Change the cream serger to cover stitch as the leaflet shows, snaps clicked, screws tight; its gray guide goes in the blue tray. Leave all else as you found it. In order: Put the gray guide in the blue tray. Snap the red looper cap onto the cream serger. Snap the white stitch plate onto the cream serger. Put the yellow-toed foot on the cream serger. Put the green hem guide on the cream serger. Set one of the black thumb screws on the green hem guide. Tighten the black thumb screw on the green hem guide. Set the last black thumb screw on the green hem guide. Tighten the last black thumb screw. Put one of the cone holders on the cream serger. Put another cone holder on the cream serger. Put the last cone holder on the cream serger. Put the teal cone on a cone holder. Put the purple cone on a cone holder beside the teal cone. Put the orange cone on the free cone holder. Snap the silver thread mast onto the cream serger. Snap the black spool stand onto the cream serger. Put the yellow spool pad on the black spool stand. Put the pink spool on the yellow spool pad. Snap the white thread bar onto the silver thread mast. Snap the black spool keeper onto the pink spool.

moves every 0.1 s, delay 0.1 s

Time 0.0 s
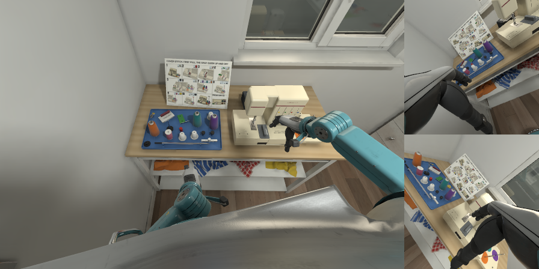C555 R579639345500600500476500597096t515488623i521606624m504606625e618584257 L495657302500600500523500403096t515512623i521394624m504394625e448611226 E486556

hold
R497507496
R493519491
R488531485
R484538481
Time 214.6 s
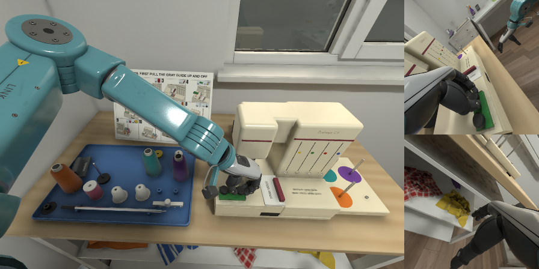C542 R611662257500600500537500593096t515488623i521606624m504606625e592593165 L529603313500600500401500488015t516467624i524438625m506438625e443520325 E522542

L500500499500520500500e515474492
L501500500500520500500e507490497
L501499501500520500500e493518505
L501500500500520500500e485536510
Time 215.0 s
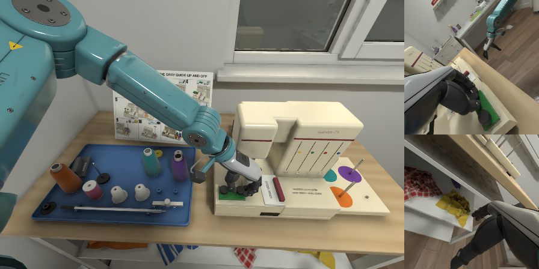C542 R611662257500600500537500593096t515488623i521606624m504606625e592593165 L529603313499600500401499517015t515468624i524438625m506438625e445517324 E522542

L501500500500521500500t501485495m500506498e487542509
L501499500500521500500t500486496i499506498e491542507
L501499500500516500500t500493498i499503499m500503499
Lt499500500i500499500m500499500
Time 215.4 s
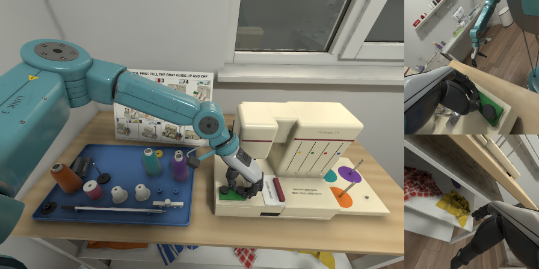C542 R611662256500600500537500593096t515488623i521606624m504606625e592593165 L529603313500600500409499541015t515468624i524438625m506438625e441529327 E522542

L501500500500495500500t500501500
L500500500500483500500t499501500i500498500m500498500e500480497
L500500500500476500500t500501500i500497500m500497500
L499500499500475500500
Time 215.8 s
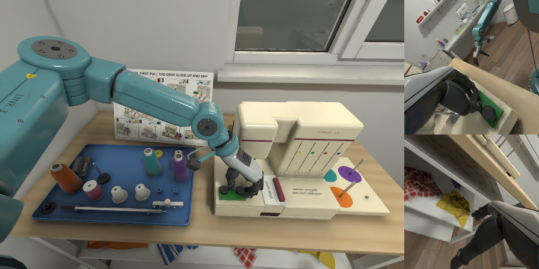C542 R611662257500600500537500593096t515488623i521606624m504606625e592594165 L529603313499600500404499530019t515471625i524436625m506436625e441529327 E522542

L499501498500474500500t500500499i500499500m500499500e500491498
L499500499500473500500i500501500e490517503
L500500501500471500500t500501500i500501500
L500500501500468500500
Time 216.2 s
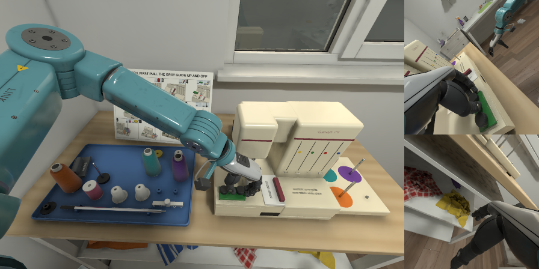C542 R611662256500600500537500593096t515488623i521606624m504606625e592593165 L528603312499600500400499492021t515471624i524435625m506435625e440524326 E522542

L501499500500460500500
L501499500500453499500
L501500500501451499500e535512501
L501500499501451500500i500499500
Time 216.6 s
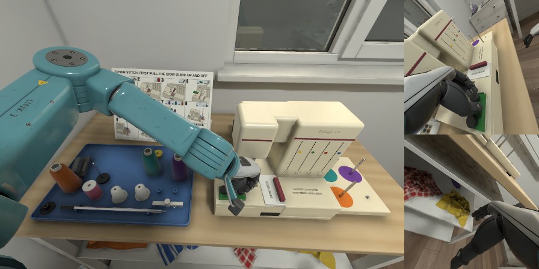C542 R611662256500600500537500593096t515488623i521606624m504606625e592593165 L529602312500600499423499436022t515472625i524435625m506435625e444533327 E522542

L501500499501450500500e548509496
L500501500500450501500
L501501500500451501500m500499500e545513490
L501501499500451501500e544500487
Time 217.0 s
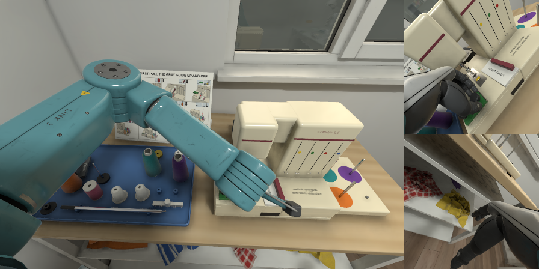C542 R611662256500600500537500593096t515488623i521606624m504606625e592593165 L529603313500600500493500400023t515472625i524434625m506435625e467539325 E522542

L500501499500450501500e543484484
L500500500500450501500t500495500i500504500m500504500e538476483
L501499500501451500500
L501499500501458500500t500495500i500504500m500504500e517518492
